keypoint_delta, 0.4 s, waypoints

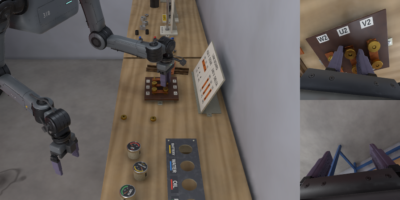R -329 942 888, 0 100 0, 43 0 90, 94. L 70 917 1416, 0 100 0, -51 0 -86, 35. Base. Camera 1775, -1 59 81, 100 1 0

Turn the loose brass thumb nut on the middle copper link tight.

R500500500 L499500500530501527473501472 B500500500
